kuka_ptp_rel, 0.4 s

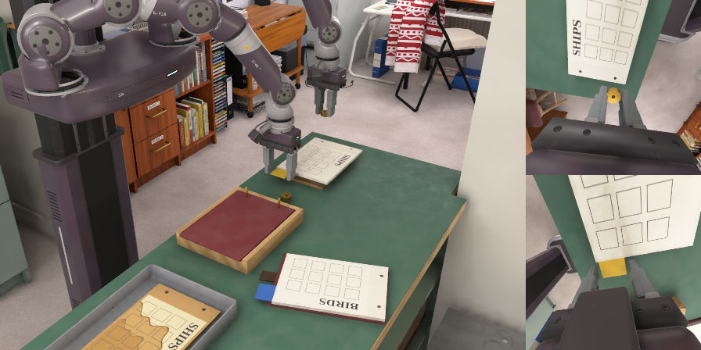R joints -48 67 21 55 1 35 -43, 394 181 35, 0 1 -100, 100 -1 0, 55. L joints 32 35 35 85 0 24 59, 403 401 126, 1 0 -100, -100 0 -1, 24. Torso joints 855. Base. Camera 1049 -892 747, -48 72 -50, 84 55 -1

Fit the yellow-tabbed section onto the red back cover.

R: PTP_REL {A1 0.06, A2 0.46, A3 -0.35, A4 -0.48, A5 0.03, A6 0.63, A7 -0.12}
R: GRIP(33.4)
L: GRIP(0.2)
